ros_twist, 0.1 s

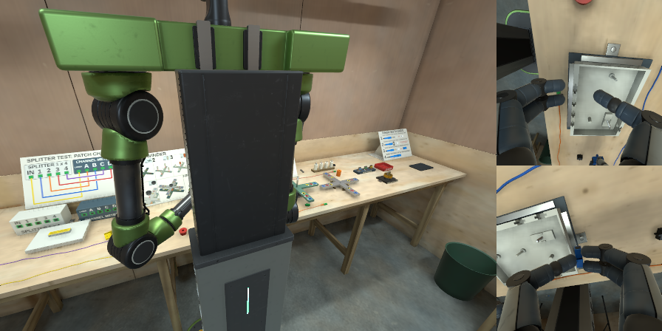R 380 -181 895, -2 3 -100, -16 -99 -3, 6, tips 0 -12 129, 12 11 131, -12 12 130. L 319 14 892, 1 0 -100, 100 -1 1, 37, tips 0 28 129, 12 -26 130, -12 -26 131. Base. Camera -506 131 1543, 84 -33 -42, -36 -93 1

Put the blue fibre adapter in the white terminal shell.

right_twist: {linear: {x: 0.044, y: -0.160, z: -0.086}, angular: {x: 0.10, y: -0.09, z: -0.28}}
right_gripper: {position: 0.002}
right_thumb: {thumb_x: 0.000, thumb_y: 0.000, thumb_z: 0.000}
right_index: {index_x: 0.000, index_y: 0.000, index_z: 0.000}
right_middle: {middle_x: 0.000, middle_y: 0.000, middle_z: 0.000}
left_twist: {linear: {x: 0.005, y: -0.130, z: -0.055}, angular: {x: 0.05, y: 0.04, z: 0.09}}
left_gripper: {position: 0.037}
left_thumb: {thumb_x: 0.000, thumb_y: 0.000, thumb_z: 0.000}
left_index: {index_x: 0.000, index_y: 0.000, index_z: 0.000}
left_middle: {middle_x: 0.000, middle_y: 0.000, middle_z: 0.000}
cmd_vel: {linear: {x: 0.000, y: 0.000}, angular: {z: 0.00}}
